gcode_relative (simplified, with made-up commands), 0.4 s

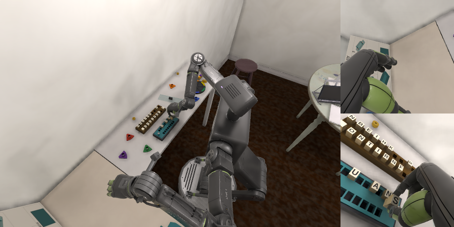R 387 -128 83, 4 -1 -100, 96 -27 4, 6, tips 15 32 124, 16 60 125, 7 45 63, -10 42 56, -22 42 51. L 349 491 380, 0 0 -100, -100 0 0, 96, tips 15 12 123, 21 -106 124, 4 -106 125, -13 -107 122, -28 -104 102. Base. Camera 131 643 1087, 21 -60 -77, -94 -33 0

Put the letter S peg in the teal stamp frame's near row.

T1 G91 G1 X-10.7 Y3.9 Z-11.0 A0.0 B0.0 C0.0 S0.0
